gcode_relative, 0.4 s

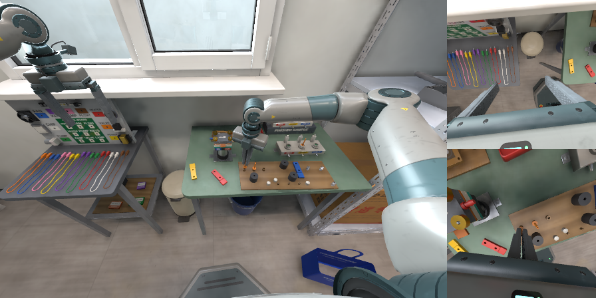R 560 -163 71, 0 0 -100, -59 -81 0, 5. L 626 395 292, 0 0 -100, 0 -100 0, 128. Base. Camera 137 -9 592, 70 -9 -71, -12 -99 0

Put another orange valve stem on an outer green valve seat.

T1 G91 G1 X18.5 Y-44.6 Z43.4 A0.0 B0.0 C0.0 S0.0
